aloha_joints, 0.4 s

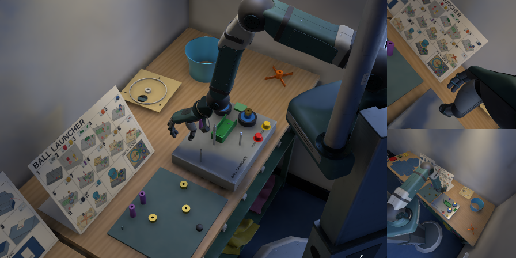R joints -49 68 103 -29 1, 402 415 967, 0 2 -100, 67 75 2, 41, tips 15 19 124, 24 75 125, 7 75 125. Torso joints 941. Base. Camera -683 785 2249, 63 -24 -74, -35 -94 0
[-0.852, 1.184, 1.802, -0.506, 0.013, 0.43, 0.015, 0.019, 0.124, 0.024, 0.075, 0.125, 0.007, 0.075, 0.125, 0.941, 0.000, 0.000, 0.000]

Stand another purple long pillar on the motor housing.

[-1.038, 1.219, 1.668, -0.403, 0.008, 0.42, 0.015, 0.018, 0.124, 0.023, 0.076, 0.125, 0.007, 0.074, 0.125, 0.941, 0.000, 0.000, 0.000]
